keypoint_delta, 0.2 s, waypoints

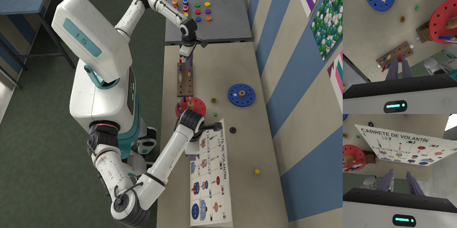R 8 911 339, 0 100 0, -4 0 -100, 48. L 14 1014 869, -1 100 1, -42 0 -91, 13. Base. Camera 1226, -7 87 49, 100 8 0

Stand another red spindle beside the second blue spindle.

R500500500500499500500499500 L499492448507501502497501495 B500500500
